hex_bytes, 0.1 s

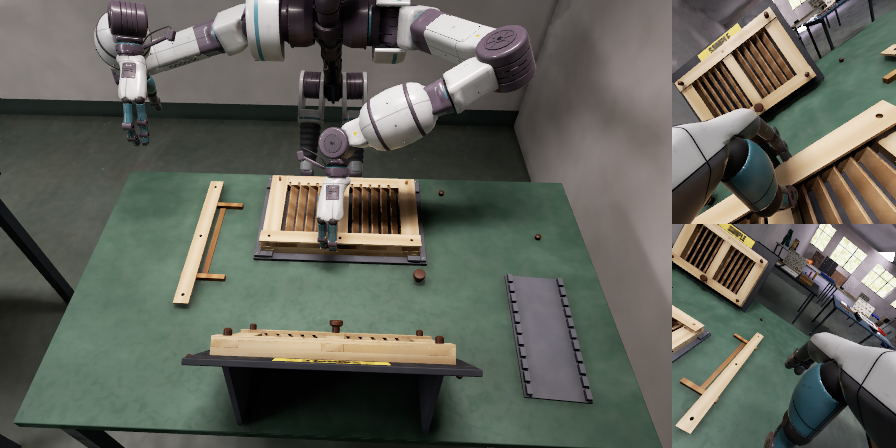R -499 776 1013, 0 100 0, -4 0 -100, 119, tips 21 -14 152, 30 130 154, 6 130 155. L -20 997 798, 1 99 -11, 4 11 99, 35, tips 21 -31 153, 33 -86 154, 8 -86 154. Base. Camera 1055, 0 76 65, 100 0 0

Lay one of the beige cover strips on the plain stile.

8008008008008008000008008008008008008008008008007FF7F28037F3801800D5A800800800800800800800800800800800800
